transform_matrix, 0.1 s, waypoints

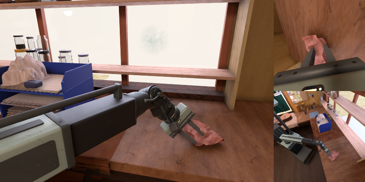R 891 126 32, 70 -19 -69, -67 18 -72, 30. Camera 399 -256 425, 49 80 -34, 85 -53 -1
matrix: -0.261 -0.668 0.697 0.891 -0.965 0.180 -0.189 0.126 0.001 -0.722 -0.692 0.032; gripper: 0.030

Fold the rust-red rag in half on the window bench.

matrix: -0.261 -0.684 0.682 0.897 -0.965 0.185 -0.184 0.124 -0.001 -0.706 -0.708 0.028
